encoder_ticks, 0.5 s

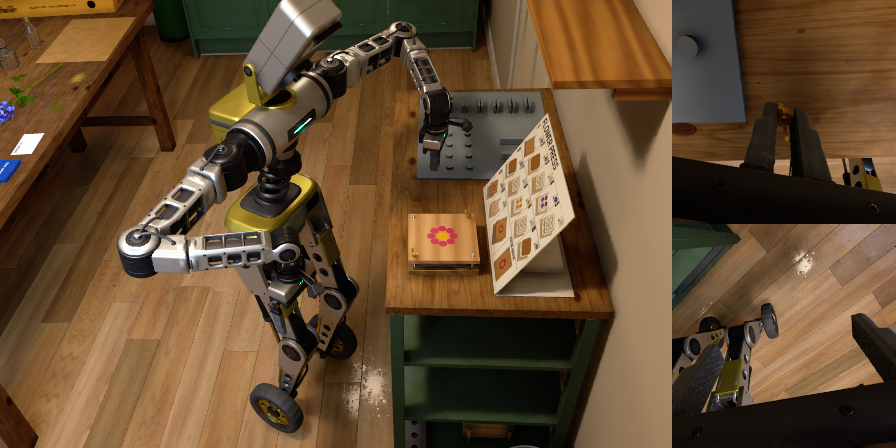R joints 90 89 -98 131 -95 84 -137, 300 -340 124, 0 0 -100, 0 -100 0, 110. L joints 85 82 -97 128 81 -81 59, 321 324 99, 0 1 -100, 21 -98 -1, 13. Torso joints 463. Base. Camera 970 -1070 1253, -44 60 -67, 84 53 -8
3071,3058,936,3541,965,3005,486,110,3009,2979,942,3499,2973,1129,2714,13,463,0,0,2048

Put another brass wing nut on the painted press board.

3071,3059,936,3541,965,3004,485,110,3042,2711,928,3487,2985,1112,3566,0,463,0,0,2048
